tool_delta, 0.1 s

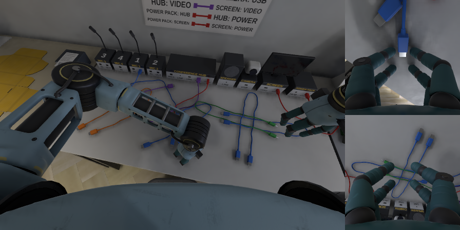R 368 379 172, 0 100 1, -100 0 0, 27, tips 19 -21 131, 19 22 131, -19 22 131, -19 -22 131. L 60 555 140, 0 100 0, 79 0 61, 23, tips 18 20 131, 19 -19 131, -19 -19 131, -19 19 131. Base. Head 0 60. Camera 570, 0 87 50, 100 0 0

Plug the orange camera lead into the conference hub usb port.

R500500500500500500500i500500500m500500500r500500500 L529500500500500500501t500500500i500499500m500499501r500501500 B500500500 E500499
